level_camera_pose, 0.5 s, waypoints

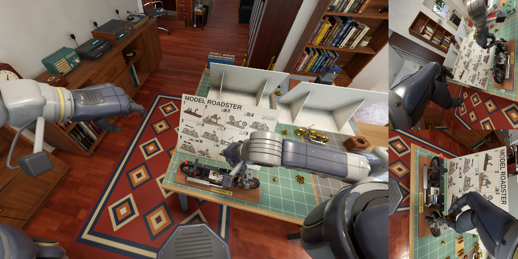R 163 513 232, 40 91 -9, -54 31 78, 15, tips 15 31 125, 23 58 126, 6 62 125, -10 43 56, -22 42 51. L -162 294 255, 5 93 37, -86 23 -46, 38, tips 15 -11 124, 15 -83 125, 6 -44 74, -10 -40 66, -22 -39 59. Base. Head -5 52. Camera 704, 1 79 62, 100 -1 0
R541628308540591491446531578015t500500500i500500500m500500500r500500500l500500500 L459574314505593537414523454038t500500500i500500500m500500500r500500500l500500500 B500500500 E500500

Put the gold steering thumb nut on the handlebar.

R541628309540591494498508600000t503521493i499490496m500490496
